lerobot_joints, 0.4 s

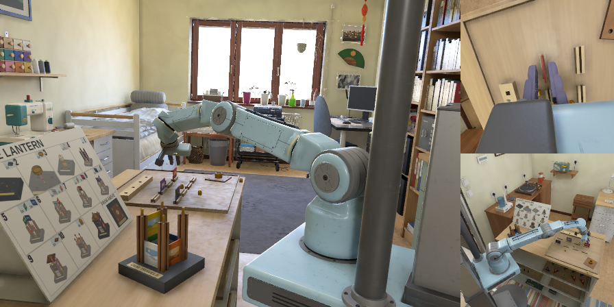R joints 18 74 18 33 -68 68 48, 811 -265 82, 26 -48 -84, -88 -47 -1, 16. Torso joints 563. Base. Camera -179 821 413, 54 -82 -19, -83 -56 4
{"j1.pos": 18.3, "j2.pos": 73.9, "j3.pos": 18.0, "j4.pos": 32.7, "j5.pos": -67.5, "j6.pos": 67.9, "j7.pos": 48.1, "grip.pos": 22, "t1.pos": 563.1, "forward.pos": 0.0, "left.pos": 0.0, "turn_left.pos": 0.0}

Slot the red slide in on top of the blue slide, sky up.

{"j1.pos": 18.6, "j2.pos": 74.7, "j3.pos": 17.4, "j4.pos": 34.9, "j5.pos": -67.6, "j6.pos": 65.5, "j7.pos": 50.6, "grip.pos": 22, "t1.pos": 563.1, "forward.pos": 0.0, "left.pos": 0.2, "turn_left.pos": 0.0}
